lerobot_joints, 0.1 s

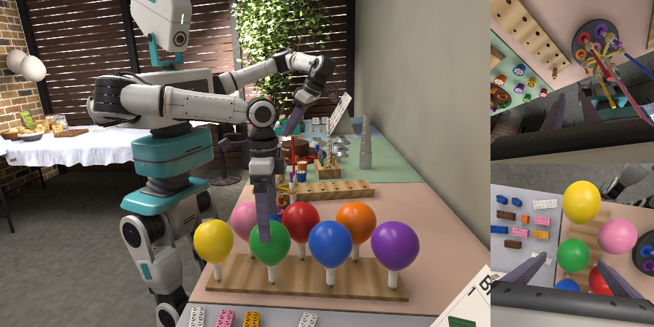R joints 101 32 -111 75 -77 78 16, 557 -214 185, 0 0 -100, -40 91 0, 128. L joints 114 46 -114 90 -50 106 48, 368 258 293, -53 -5 -85, 10 -100 0, 35. Torso joints 387. Base. Camera 946 -825 550, -56 78 -29, 82 56 -8
{"right_j1.pos": 101.4, "right_j2.pos": 32.0, "right_j3.pos": -110.7, "right_j4.pos": 75.3, "right_j5.pos": -76.7, "right_j6.pos": 78.3, "right_j7.pos": 16.3, "right_grip.pos": 100, "left_j1.pos": 114.1, "left_j2.pos": 45.6, "left_j3.pos": -114.0, "left_j4.pos": 90.3, "left_j5.pos": -50.1, "left_j6.pos": 106.1, "left_j7.pos": 47.8, "left_grip.pos": 28, "t1.pos": 387.5, "forward.pos": 0.0, "left.pos": 0.0, "turn_left.pos": 0.0}

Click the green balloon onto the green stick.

{"right_j1.pos": 100.3, "right_j2.pos": 32.0, "right_j3.pos": -111.0, "right_j4.pos": 75.3, "right_j5.pos": -77.3, "right_j6.pos": 77.2, "right_j7.pos": 16.4, "right_grip.pos": 100, "left_j1.pos": 114.1, "left_j2.pos": 45.6, "left_j3.pos": -114.0, "left_j4.pos": 90.2, "left_j5.pos": -50.1, "left_j6.pos": 106.1, "left_j7.pos": 47.8, "left_grip.pos": 28, "t1.pos": 387.5, "forward.pos": -0.2, "left.pos": 0.0, "turn_left.pos": 0.0}
